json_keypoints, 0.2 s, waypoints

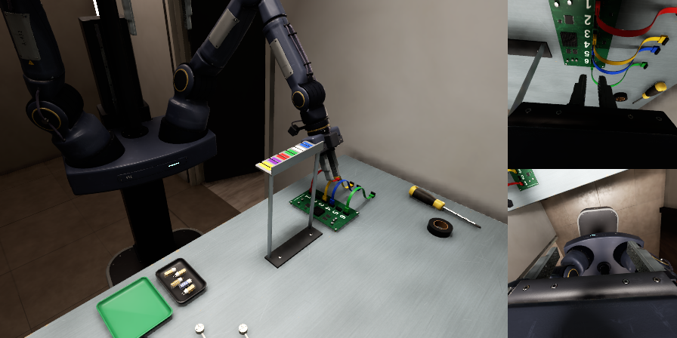R 305 47 497, 0 0 -100, 0 -100 0, 110. L 520 399 113, 47 8 -88, -18 98 0, 18. Camera 1068 -177 617, -73 43 -53, 52 86 -1
{"right": {"points": [305.5, 47.7, 617.5, 305.3, 112.5, 497.3, 305.3, -17.5, 497.6]}, "left": {"points": [463.9, 389.3, 218.4, 517.1, 418.1, 113.0, 523.9, 380.6, 113.1]}}

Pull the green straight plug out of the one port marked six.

{"right": {"points": [305.2, 47.0, 617.6, 305.1, 111.9, 497.5, 305.1, -18.1, 497.6]}, "left": {"points": [475.7, 390.1, 198.2, 532.3, 420.4, 95.0, 539.6, 383.0, 95.1]}}
